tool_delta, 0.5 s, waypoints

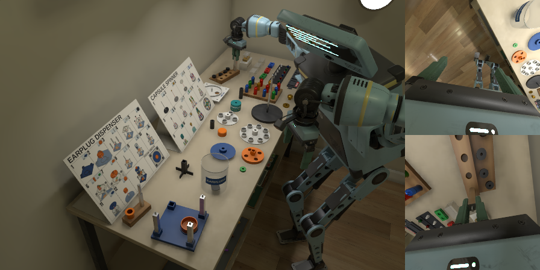R 208 937 1897, 1 100 0, -73 0 68, 15. L 289 692 771, 0 100 1, -23 -1 97, 110. Base. Camera 1048, 0 63 78, 100 -1 0

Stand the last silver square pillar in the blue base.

R535482408500500501492 L499499500501500500500 B500500500
